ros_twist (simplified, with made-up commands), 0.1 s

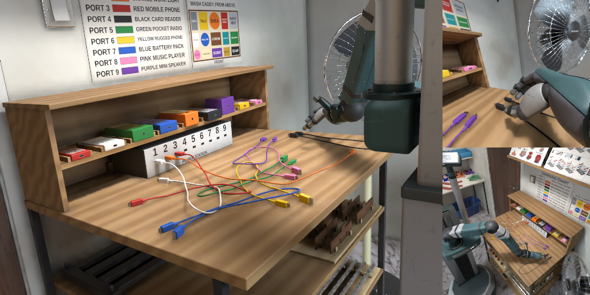R 515 594 836, 4 82 -57, 96 12 25, 26, tips 15 26 124, 24 67 125, 6 67 126. Base. Camera -689 7 1117, 75 61 -25, 61 -79 -8

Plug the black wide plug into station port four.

twist: {linear: {x: 0.008, y: 0.002, z: -0.006}, angular: {x: 0.08, y: -0.01, z: -0.03}}
gripper: {position: 0.026}
thumb: {thumb_x: 0.000, thumb_y: 0.000, thumb_z: 0.000}
index: {index_x: 0.000, index_y: 0.000, index_z: 0.000}
middle: {middle_x: 0.000, middle_y: 0.000, middle_z: 0.000}
cmd_vel: {linear: {x: 0.000, y: 0.000}, angular: {z: 0.00}}
